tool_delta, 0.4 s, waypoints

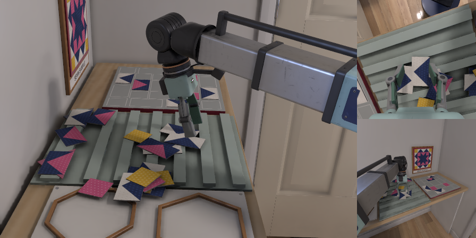R 51 452 897, 30 95 -6, -27 2 -96, 58. Base. Camera 510, 2 44 90, 100 -4 0

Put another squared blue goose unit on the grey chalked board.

R507513510498500508500 B500500500
